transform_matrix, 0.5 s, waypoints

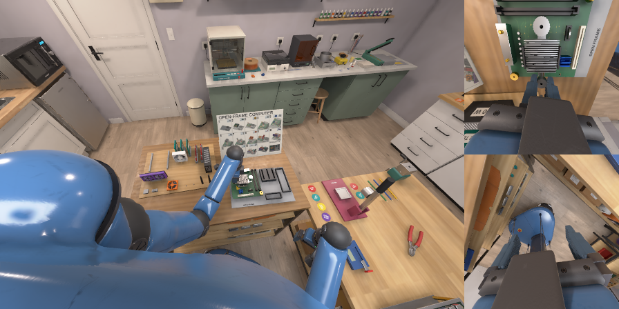R 300 -240 955, 0 0 -100, -26 -97 0, 94. L 504 158 942, 0 0 -100, -96 -28 0, 20. Base. Head 20 52. Camera 101 26 1703, 58 21 -79, 34 -94 0
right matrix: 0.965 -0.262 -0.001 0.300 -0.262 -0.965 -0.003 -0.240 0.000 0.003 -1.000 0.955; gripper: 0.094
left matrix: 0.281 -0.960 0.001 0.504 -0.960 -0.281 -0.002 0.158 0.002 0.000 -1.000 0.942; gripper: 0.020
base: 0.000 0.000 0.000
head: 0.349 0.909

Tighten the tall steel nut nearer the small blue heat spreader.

right matrix: 0.965 -0.262 0.000 0.300 -0.262 -0.965 -0.003 -0.240 0.000 0.003 -1.000 0.955
left matrix: 0.156 -0.988 0.000 0.504 -0.988 -0.156 -0.002 0.157 0.002 0.000 -1.000 0.944; gripper: 0.000
head: 0.347 0.909
